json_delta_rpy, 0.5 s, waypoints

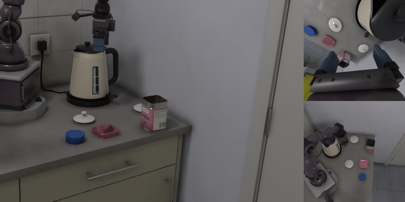R 305 106 261, 0 0 -100, -7 100 0, 94. Camera 696 -1670 744, -10 93 -36, 99 13 7

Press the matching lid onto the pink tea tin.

{"arm": {"position": {"x": 51.1, "y": -149.5, "z": -15.7}, "rotation": {"roll": 0.3, "pitch": -0.1, "yaw": 19.6}}}
